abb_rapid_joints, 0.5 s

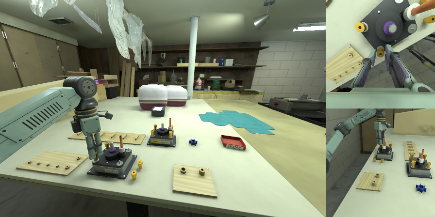R joints -60 114 63 89 64 115 25, 678 79 94, 0 0 -100, -91 -42 0, 24. Torso joints 594. Base. Camera 243 -35 371, 89 -36 -28, -37 -93 0
MoveAbsJ [-59.9,113.7,62.7,89.0,64.1,115.2,24.6], vmax, fine, tool0;
g_MoveTo 23.7;
Set_torso [594.3];
Set_base [0.0,0.0,0.0];

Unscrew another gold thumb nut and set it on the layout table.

MoveAbsJ [-59.8,113.5,62.7,89.1,64.2,115.3,86.7], vmax, fine, tool0;
Set_base [0.0,0.1,0.0];
